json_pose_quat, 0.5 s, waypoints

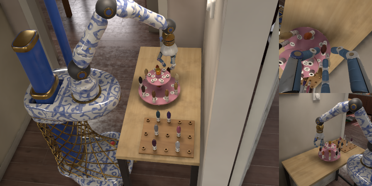R 483 209 963, 0 1 -100, 100 2 0, 35, tips 0 -26 146, 22 13 147, -22 13 147. Base. Camera 601 -1028 2070, -16 67 -73, 99 15 -9
{"arm": {"position": [0.483, 0.209, 0.963], "rotation": [0.001, -0.700, -0.714, -0.003], "gripper": 0.035, "thumb": [0.000, -0.026, 0.146], "index": [0.022, 0.013, 0.147], "middle": [-0.022, 0.013, 0.147]}, "base": [0.000, 0.000, 0.000]}

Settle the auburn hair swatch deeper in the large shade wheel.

{"arm": {"position": [0.483, 0.209, 0.941], "gripper": 0.034, "thumb": [0.000, -0.025, 0.146], "index": [0.021, 0.012, 0.147], "middle": [-0.021, 0.012, 0.147]}}
